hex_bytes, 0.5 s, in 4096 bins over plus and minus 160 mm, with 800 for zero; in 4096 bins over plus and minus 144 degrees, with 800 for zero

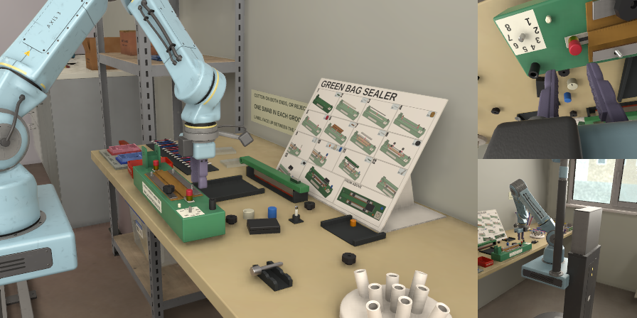R -75 313 915, 0 100 0, -42 0 91, 32. Base. Camera 417, 0 28 96, 100 0 0

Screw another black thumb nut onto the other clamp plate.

4FB3F48388048005618EA800800800
